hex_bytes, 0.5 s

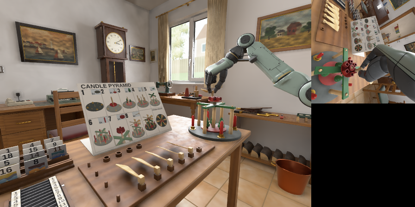R 300 52 765, -4 95 32, -100 -2 -7, 0, tips 20 44 148, 22 69 150, 8 55 75, -13 52 68. Camera 273, 0 16 99, 100 1 0

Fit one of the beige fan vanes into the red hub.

8287FE88B800800800FEA800800800800800800800800800800800800
